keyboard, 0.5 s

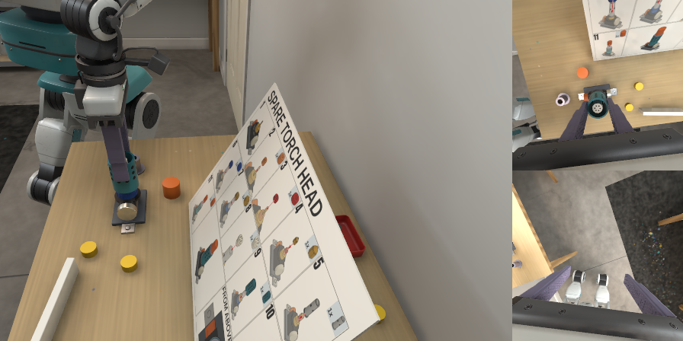R -673 268 692, 0 100 0, -95 0 32, 128. L -210 436 537, 0 100 0, 17 0 -98, 45. Base. Camera 547, 4 63 78, 100 -6 0

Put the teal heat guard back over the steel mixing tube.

L> f9 x10
